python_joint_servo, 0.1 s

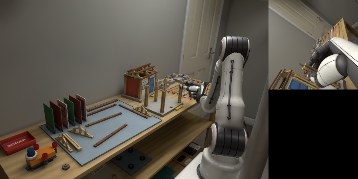R joints 59 23 131 134 75 -98, 519 -470 152, 100 0 0, 0 -100 -5, 12, tips 21 50 176, 33 83 178, 8 84 177, -14 61 79, -31 59 72. Torso joints 468. Base. Camera -113 726 616, 63 -69 -36, -73 -68 4
arm.servo_j([1.030, 0.395, 2.279, 2.337, 1.316, -1.711])
arm.gripper.move(0.012)
arm.move_thumb(0.021, 0.050, 0.176)
arm.move_index(0.033, 0.083, 0.178)
arm.move_middle(0.008, 0.084, 0.177)
arm.move_ring(-0.014, 0.061, 0.079)
arm.move_little(-0.031, 0.059, 0.072)
torso.move(0.468)
base.move(0.000, 0.000, 0.000)

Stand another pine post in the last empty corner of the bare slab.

arm.servo_j([1.031, 0.407, 2.277, 2.335, 1.326, -1.718])
arm.gripper.move(0.000)
arm.move_thumb(0.024, 0.074, 0.167)
arm.move_index(0.031, 0.070, 0.173)
arm.move_middle(0.008, 0.073, 0.172)
arm.move_little(-0.030, 0.059, 0.072)
